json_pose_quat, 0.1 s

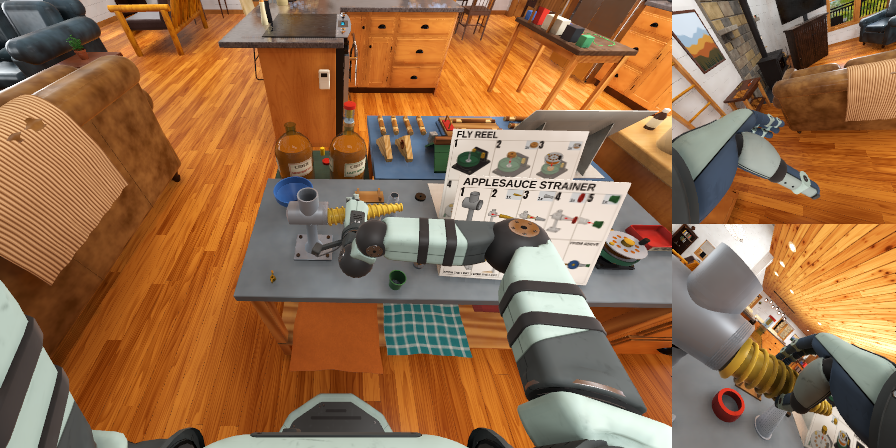R 589 -38 179, 67 3 -75, 74 -15 66, 36, tips -8 15 101, 21 62 105, 6 66 107, -8 36 47. L 407 444 571, 40 28 -87, 57 -82 0, 81, tips 13 10 103, 18 -89 104, 3 -89 105, -11 -90 102. Base. Head 0 50. Camera 132 -1 679, 64 0 -77, 0 -100 0
{"right": {"position": [0.589, -0.038, 0.179], "rotation": [0.223, 0.705, 0.613, 0.277], "gripper": 0.036, "thumb": [-0.008, 0.015, 0.101], "index": [0.021, 0.062, 0.105], "middle": [0.006, 0.066, 0.107], "ring": [-0.008, 0.036, 0.047]}, "left": {"position": [0.407, 0.444, 0.571], "rotation": [0.076, -0.924, -0.288, -0.241], "gripper": 0.081, "thumb": [0.013, 0.010, 0.103], "index": [0.018, -0.089, 0.104], "middle": [0.003, -0.089, 0.105], "ring": [-0.011, -0.090, 0.102]}, "base": [0.000, 0.000, 0.000], "head": [0.000, 0.872]}

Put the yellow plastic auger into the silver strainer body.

{"right": {"position": [0.587, -0.032, 0.178], "rotation": [0.224, 0.712, 0.605, 0.277], "gripper": 0.021, "thumb": [0.007, 0.050, 0.091], "index": [0.018, 0.047, 0.101], "middle": [0.004, 0.046, 0.100]}, "left": {"rotation": [0.076, -0.924, -0.288, -0.242]}}
